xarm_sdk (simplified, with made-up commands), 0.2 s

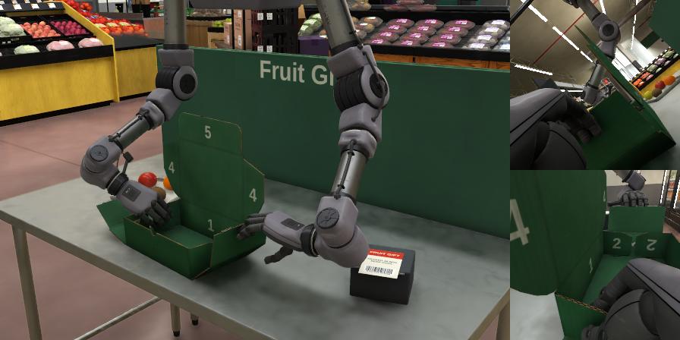R 182 -130 843, -61 10 -79, 8 100 6, 0, tips 15 39 124, 21 53 126, 5 52 125, -11 50 122, -28 48 110. L 221 250 887, 12 -70 -70, -5 70 -71, 54, tips 15 -13 124, 24 -81 125, 5 -82 125, -14 -81 122, -35 -82 109. Base. Camera 1047 1014 1423, -69 -65 -31, -68 73 -2
right.set_servo_cartesian([182.0, -130.1, 843.5, 175.5, -37.9, 178.4])
right.set_gripper_position(0)
right.move_thumb(15.2, 39.4, 124.0)
right.move_index(20.9, 53.0, 125.9)
right.move_middle(5.0, 52.3, 125.3)
right.move_ring(-11.0, 49.9, 121.5)
right.move_little(-28.4, 48.5, 109.5)
left.set_servo_cartesian([221.5, 250.1, 886.8, -134.9, 2.9, -173.3])
left.set_gripper_position(475)
left.move_thumb(14.5, -12.8, 124.0)
left.move_index(23.6, -80.9, 125.3)
left.move_middle(5.0, -81.9, 125.0)
left.move_ring(-13.8, -81.3, 121.8)
left.move_little(-35.3, -81.7, 109.1)
base.move(0.0, 0.0, 0.0)

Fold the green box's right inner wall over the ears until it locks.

right.set_servo_cartesian([181.8, -130.7, 840.6, 175.5, -38.7, 178.3])
right.move_thumb(12.8, 52.0, 119.0)
right.move_index(19.9, 41.7, 121.5)
right.move_middle(5.0, 51.1, 124.9)
right.move_ring(-11.0, 48.5, 121.1)
right.move_little(-28.2, 48.4, 109.5)
left.set_servo_cartesian([223.9, 222.8, 871.3, -132.1, 2.0, -174.2])
left.set_gripper_position(510)
left.move_thumb(14.6, -11.3, 124.0)
left.move_index(23.6, -82.9, 125.3)
left.move_middle(5.0, -84.4, 125.7)
left.move_ring(-13.8, -83.3, 121.8)
left.move_little(-35.3, -83.7, 109.1)
base.move(0.0, 0.1, 0.0)
